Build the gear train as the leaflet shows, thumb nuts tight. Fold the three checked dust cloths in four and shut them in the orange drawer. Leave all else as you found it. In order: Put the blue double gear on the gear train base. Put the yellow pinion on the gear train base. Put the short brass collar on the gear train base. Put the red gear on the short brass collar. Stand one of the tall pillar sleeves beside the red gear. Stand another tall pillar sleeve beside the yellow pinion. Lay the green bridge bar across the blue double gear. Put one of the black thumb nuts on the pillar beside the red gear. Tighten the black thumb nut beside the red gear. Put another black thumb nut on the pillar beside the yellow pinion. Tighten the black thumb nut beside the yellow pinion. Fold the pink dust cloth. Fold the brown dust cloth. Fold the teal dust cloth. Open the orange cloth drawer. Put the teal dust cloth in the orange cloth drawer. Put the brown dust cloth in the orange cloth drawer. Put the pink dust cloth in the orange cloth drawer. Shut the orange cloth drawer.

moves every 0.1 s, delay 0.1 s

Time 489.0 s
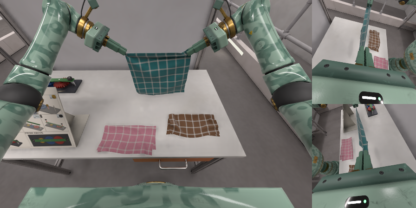C552 R535561359418557500500500600002e598561296 L473563359582557500500500400002e411562295 E500552

B502478500
B503464501
B504455501
B505452500
R500499499 B504455500
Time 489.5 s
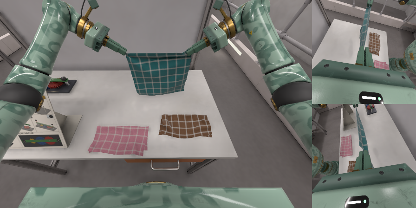C552 R535561359418557501500500600002e600561296 L473563359582557500500500400002e413562296 E500552

B503464501
B502477501
hold
hold
hold
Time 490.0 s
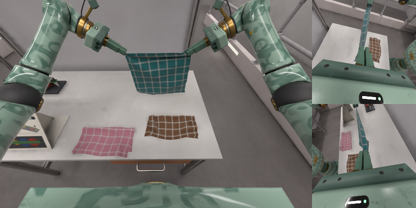C552 R535561359418557500500500600002e597561296 L473563359582558500500500400002e411562295 E500552

hold
hold
hold
hold
R499499499 L499499499
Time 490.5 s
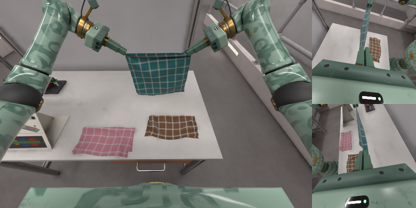C552 R535560359418557500500500600002e598561296 L473563359582557500500500400002e411562295 E500552

hold
hold
hold
Re501502501 Le499502501
R500498500e501504503 L499498499e498504503
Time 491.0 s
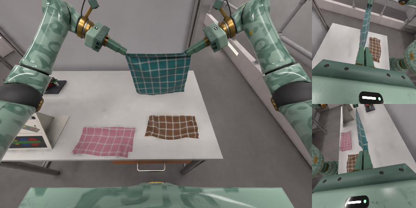C552 R535560359418557500500500600002e598561296 L474563359582557500500500400002e411562296 E500552

Re502506504 Le498506504
Re502507505 Le498507505
Re503508505 Le498508505
Re503509506 Le497509506
Re503510507 Le497509507
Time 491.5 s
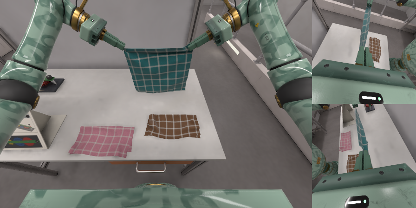C552 R535553357418557501501500600002e599557296 L474555356582557500500500400002e410558296 E500552

Re502510507 Le497510507
R501498500e502509507 L500499499e498510507
Re502509506 Le498509507
Re502509506 Le498508506
R500500500e501507505 L499500499e498507505
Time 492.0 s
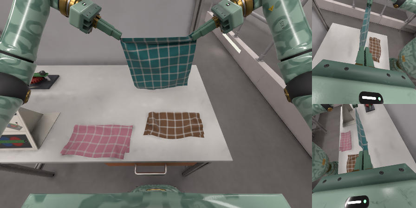C552 R535541353418557500500500600002e600551296 L474544352582557500500500400002e409552296 E500552

Re501506504 Le499506504
hold
Re501503502 L500500499e500503502
hold
R501501500500500500500
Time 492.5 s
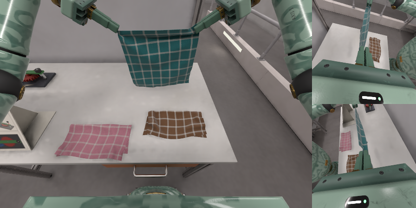C552 R535536351418557500500500600002e600548295 L474539350582557500500500400002e409550295 E500552

hold
R500500499
hold
hold
hold
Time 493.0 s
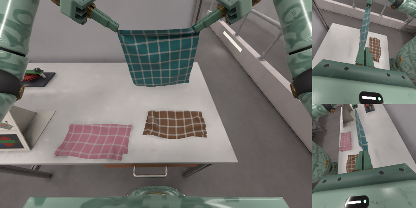C552 R535536351418557500500500600002e600548295 L474539350582557500500500400002e409549295 E500552

hold
hold
R500506490500500504500 L499505490500500499500
R500512481500500509500 L499511481500500497500
R501514476500500512500 L500515477500500496500
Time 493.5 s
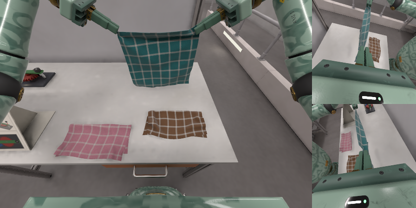C552 R535539347415552501501499600002e603554292 L474541347583556500500500400002e406553293 E500552

R501513476500499512500 L500514477500501496500
R500514476499499511500 L499514477500501496500
R500514476499500511500 L499515477500501496500
R500513476500500512500 L500515477500500496500
R501512477500499511500 L500513479499500496500
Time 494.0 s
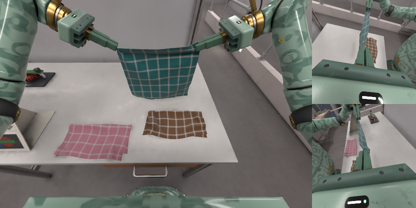C552 R535546336406534501501500600002e610571281 L474549335587549500500501400002e399565284 E500552

R500508485500499507500 L500508486
L500503494500501499500
hold
hold
hold
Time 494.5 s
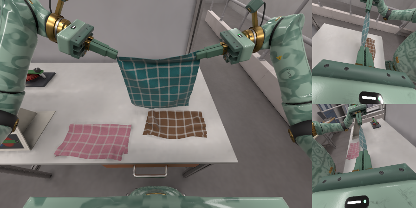C552 R535548332404528501500500600002e611576277 L474551332588547500500500400002e397568282 E500552

hold
hold
hold
hold
L501500500
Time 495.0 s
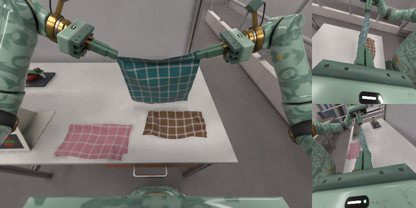C552 R535548332404528501500500600002e611576278 L474551332588547500499500400002e397568282 E500552

hold
hold
hold
hold
hold
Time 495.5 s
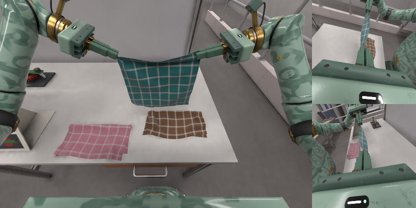C552 R535548332404528501500500600002e611576278 L474551332588547500499500400002e397568282 E500552

hold
hold
hold
hold
hold
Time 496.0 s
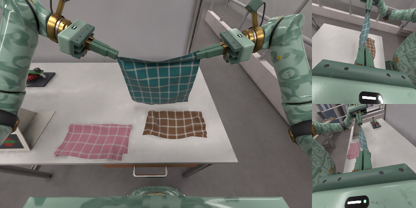C552 R535548332404528501501500600002e611576278 L474551332588547500499500400002e397568282 E500552

hold
hold
hold
hold
hold
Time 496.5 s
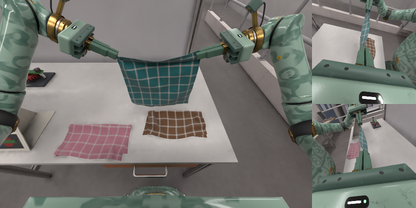C552 R535548332404528501501500600002e611576278 L474551332588547500499500400002e397568282 E500552

hold
hold
hold
hold
hold
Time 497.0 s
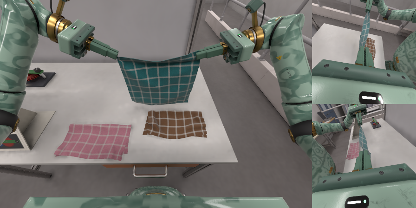C552 R535548332404528501501500600002e611576278 L474551332588547500499500400002e397568282 E500552

R501508500 L498507500500500499500
R502516501499499501500 L497515502
R502517508 L498516508
R501512515500500500500 L500511515
R500509518 L500508519
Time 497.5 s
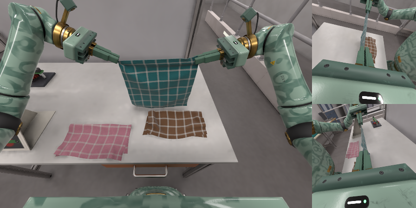C552 R536554336404527500500500600002e609578277 L473557335589547499499500400002e399571281 E500552

R500508518 L500508519
R501508518 L500508518
R501508518 L500508518500499500500
R500510517500500499500 L500509518
R500511516500500498500 L500510517
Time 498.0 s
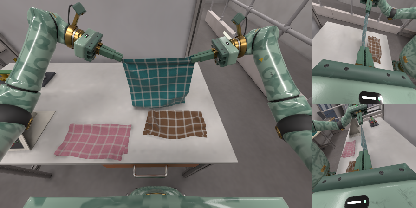C552 R536559345404527500500500600002e604577282 L473562345589546499499500400002e404571286 E500552

R500511516 L499511516
R501511516500501498500 L500511516
R501512516 L500511517
R500511515500500498500 L500511516
R500506510 L500507510
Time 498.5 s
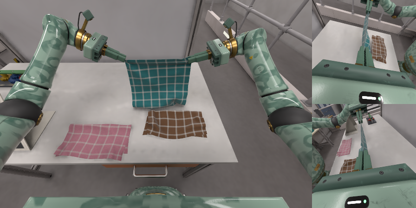C552 R536565354405530500500500600002e599575287 L473568354588547499499500400002e410570289 E500552

R500502503
hold
hold
L499499499
hold
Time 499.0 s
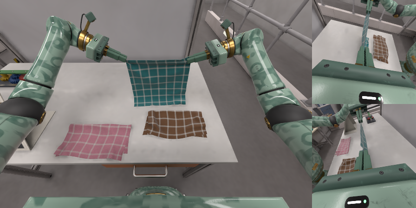C552 R536566355405531500500500600002e598574287 L473569355588547500500500400002e410570290 E500552

hold
hold
hold
hold
R501499500
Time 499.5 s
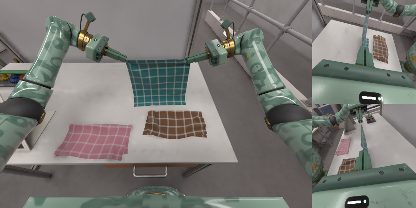C552 R536566355405531500500500600002e598574287 L473568355588547500500500400002e410570290 E500552

hold
R501499499
R501499499
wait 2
R500501500 L500501500
R500508504502500499500 L500508505502500501500
R500516510503500498500 L500516511504500501500
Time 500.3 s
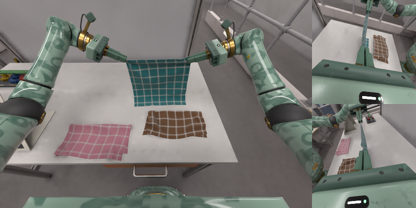C552 R536567356405531500500499600002e598574288 L473570356588547500500501400002e411570290 E500552

R500520513504500498500 L500520514504500502500
R500521513504500498500 L501521514504500502500
R501521512504501498500 L501520513504499502500
R500520512504501498500 L501521513504499502500
R500518513504500497500 L500519513504499502500
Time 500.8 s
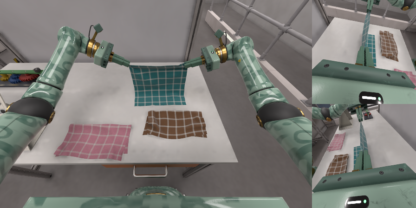C552 R536578363406534503500492600002e592575290 L474581363587549504500508400002e416572292 E500552

R500517513504500496500 L500516513504500502500
R501515512505501496500 L499515513505500502500
R501515511504501497500 L500515512505499502500
R501515512504501497500 L500515512504499502500
R500515511504500496500 L500515511504499502500
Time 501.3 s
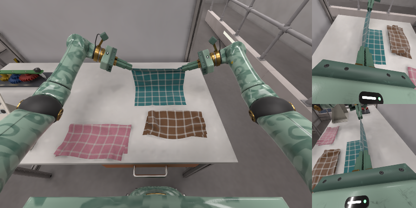C552 R536587370408538506500485599002e586571294 L474590370585552507499515401002e422571294 E500552

R500516503504501496500 L499515503504499502500
R500515493504501496500 L499516493504499502500
R501516487504501497500 L499516488503499502500
R501515486503500497500 L500515487503499501500
R501516487503500497500 L499516488503500501500
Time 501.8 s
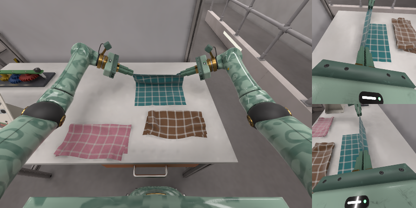C552 R536595368410543510501478598002e589578290 L474598367584553512500522402002e420578290 E500552

R500516487503500497500 L499516487503500502500
R500516484502501496500 L499516485502499502500
R500516482501501496500 L499516483501499503500
R501516481501501496500 L499516481501499503500
R501516481501501495500 L499516481501499503500
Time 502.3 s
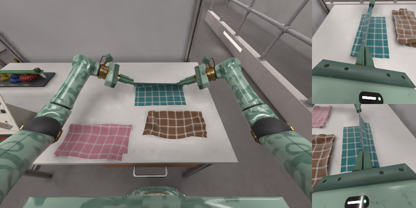C552 R536604360414549513501475597002e594587281 L474607360581556515500525403002e415587281 E500552

R501516481501501495500 L499517481501500503500
R500514482501501496500 L499515483501500503500
R501509488501500497500 L500509489
L500503496500500501500
hold
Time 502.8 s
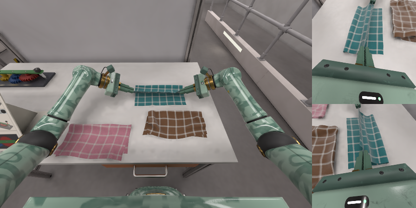C552 R536610353417554515500474596002e597592274 L474613353579559516500527404002e412592275 E500552

hold
L499499499
hold
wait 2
R501501496504500499500 L500501495504499501500
R501503492508501498500 L500503489508499501500
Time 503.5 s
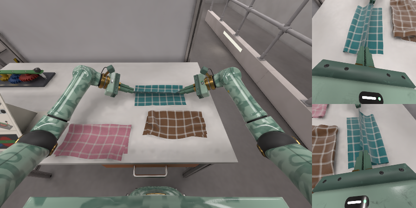C552 R536610353417554515500473596002e598592274 L474613353579559516500527404002e412593274 E500552

R502504490510501498500 L501504486510499501500
R502504490510501498500 L501504487510499501500e498515479
R502505491510501498500 L501504487510499502500e499514479
R502504491510501497500 L501504487510499502500
R502503491511501497500 L501504487510499501500
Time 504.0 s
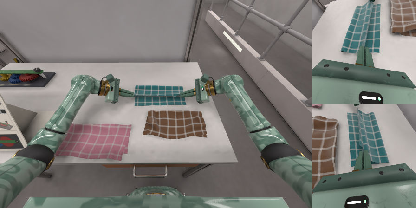C552 R536613348420553526501457590002e600598264 L475615346577557528500543410002e410600263 E500552

R501503491510501498500 L501504488509499501500
R501502494506500499500 L500502492506500501500
hold
hold
hold
